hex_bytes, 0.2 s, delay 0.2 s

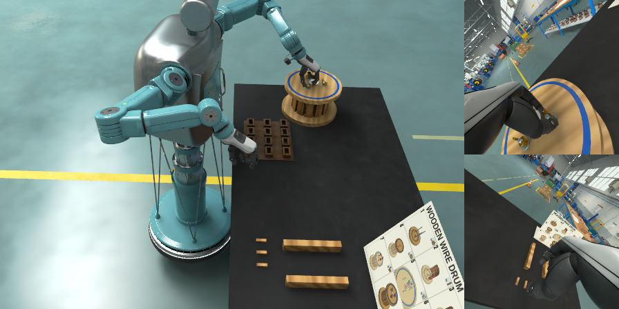R 59 993 989, 1 100 0, 96 0 -28, 26, tips 15 18 124, 15 75 125, 6 43 74. L 370 1133 1645, 0 100 1, -99 0 15, 10, tips 27 -30 124, 15 -67 125, 6 -44 71. Base. Camera 2157, 2 69 72, 100 -2 0

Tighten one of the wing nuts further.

800800800800800800BC98008008008008008008008008007D68088028027FA795FFF8008008008008008008017FF7E8800800800
